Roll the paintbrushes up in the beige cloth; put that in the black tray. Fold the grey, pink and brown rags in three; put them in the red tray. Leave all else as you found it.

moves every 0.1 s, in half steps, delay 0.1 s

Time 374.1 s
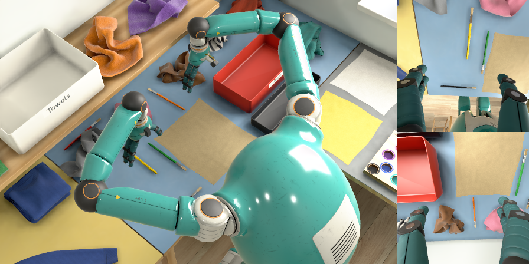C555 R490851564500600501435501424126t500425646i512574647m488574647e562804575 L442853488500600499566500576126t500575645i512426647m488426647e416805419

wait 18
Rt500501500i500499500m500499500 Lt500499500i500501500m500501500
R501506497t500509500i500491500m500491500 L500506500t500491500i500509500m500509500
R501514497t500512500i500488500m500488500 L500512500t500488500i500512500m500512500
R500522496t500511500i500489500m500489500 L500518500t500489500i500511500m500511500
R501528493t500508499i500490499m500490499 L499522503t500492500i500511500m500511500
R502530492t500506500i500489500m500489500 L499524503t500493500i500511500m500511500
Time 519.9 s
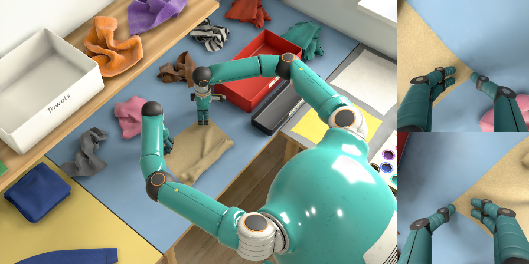C555 R491897553500600501497501400027t500477646i512522646m488522647e565833555 L449898514500600500401500512027t500523646i512479646m488478646e460835441

hold
Lm500501500
Rt500498500 Li500499501
R500508500502500499500
hold
hold
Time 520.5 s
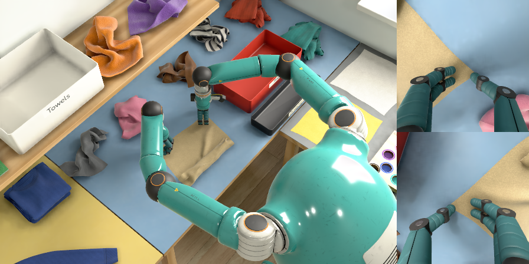C555 R491897552500600502497502400028t500477646i512522646m488522646e565833555 L449898514500600500401500512027t500523646i512479646m488479646e460835441

hold
hold
R501510502i500500501 Lm500499500
Rt500499501
hold
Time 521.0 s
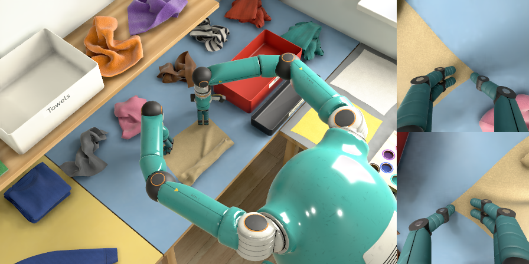C555 R491897552500600502497502400028t500477645i512521646m488521646e565833555 L449898514500600500401500512027t500523646i512479647m488479646e460835441

hold
hold
Rt500499500
Rt500501499 Li500499500
Rt500505498i500497499m500497499 Lt500496499i500503500m500502500
R501508502t500509498i500494499m500494499 Lt500492498i500505499m500505499
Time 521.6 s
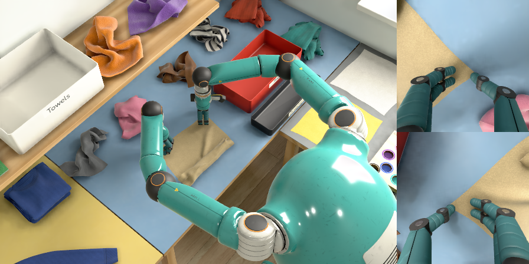C555 R491897552500600502497502400027t500477645i512521646m488521646e565833555 L449898514500600500401500512027t500523646i512479646m488478646e460835441

Rt500513496i500490497m500491497 Lt500487495i500509497m500509497
R499508503t500517494i500486496m500487496 Lt500484494i500513496m500513496
Ri500487496m500489496
R501506502500500500500t500505499i500493499m500494499 L497504499i500509498
Rt500487506i500507504m500507504 L497504499t500498501i500505500m500503500
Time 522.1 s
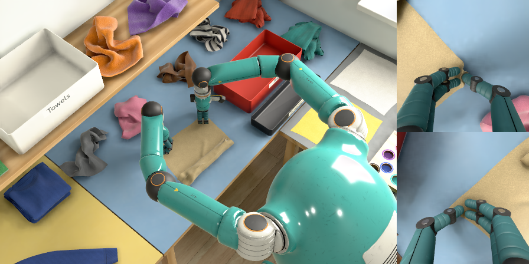C555 R491898552500600502497502400000t500496639i512508642m488508642e565833555 L449899514501600500401501512000t500505640i512490643m488491643e460835441

R501504502t500489506 Lt500500502i500502501m500501501
Rt500491504i500508504m500507504 L499506498t500501502
R500510500 L497508499499500498500
R500510500497500499500t500499501i500502501m500502501 L497508499t500501501i500500501m500500501
Rt500503499i500499500m500499500
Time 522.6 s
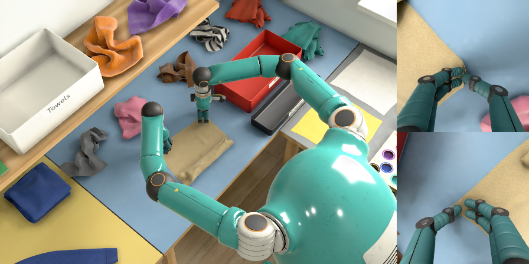C555 R491898553499600502497502400005t500489643i512511645m488511645e565833555 L449899514502600500401502512000t500506642i512492644m488491644e460835441

Rt500507498i500495499m500495499 Lt500500501i500501501m500501501
R502508499t500511495i500492497m500491497 Lt500498500i500502500m500502500
Rt500513494i500490496m500490496 Lt500495498i500505499m500504499
Ri500491497m500491497 Lt500493497i500506498m500506498
R499506503t500507497 Lt500492497i500508498m500507498
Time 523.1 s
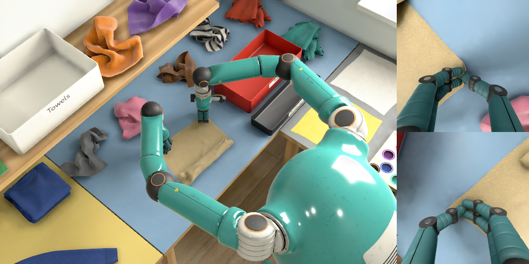C555 R491898552500600500497500400000t500499640i512506643m488505643e565833555 L449898514502600500401502512000t500505642i512493644m488492644e460835441

R498502501500500500500t500491505i500506503m500505503 L498502501500500500500
Rt500498502i500501501m500500501 Lt500492496m500507497
R501502502t500506497i500495498m500495498 L498502501t500491496i500508497m500508497
Rt500512494i500491496m500491496
Ri500491497
Rt500492504i500504503m500505503 Lt500493497i500507498m500507498
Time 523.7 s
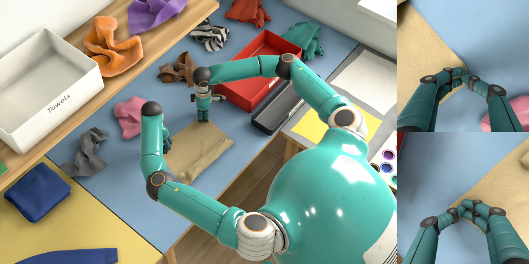C555 R491898552499600500497500400000t500499641i512505643m488504644e565833555 L449898514502600500401502512000t500505643i512493645m488492645e460835441

Rt500495504i500503503m500502503 Lt500492496m500508497
R500506500t500498504i500500503m500500503 L500504500t500486493i500512495m500512495
Ri500499502m500498502 L500506500t500485492i500513494m500513494
Rt500502501i500498501m500497501 L498508501i500513494
R500510500t500503500i500496500m500495500 Lt500485491m500513494
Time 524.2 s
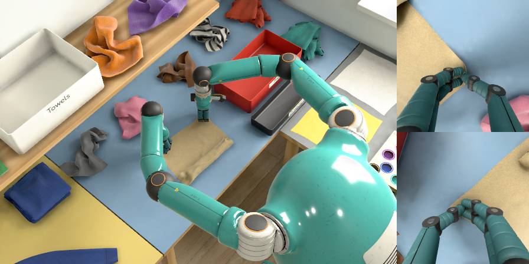C555 R491897552499600501497501400000t500496645i512504647m488503647e566833555 L450898514502600500401502512000t500505643i512494645m488493645e460835441

R500510500t500502500i500498500m500498500
R500508500t500507496i500494497m500494497
Rt500515491i500488494m500488493
Rt500520488i500484492m500483491
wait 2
Rm500485492
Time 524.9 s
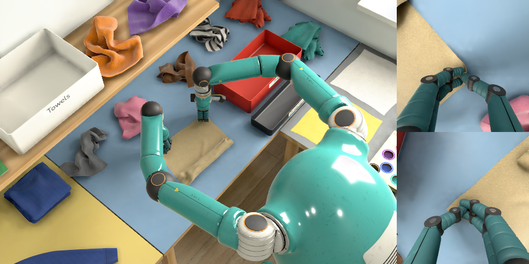C555 R491897552499600500497500400000t500500643i512502646m488501646e565833555 L450898514502600500401502512000t500505643i512494645m488493645e460835441

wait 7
R498502501
R499502503t500512492i500490494m500490494
R499504503t500497499i500503499m500504499
R499502503t500482501i500515500m500515500
R501498502t500481502i500516501m500521501
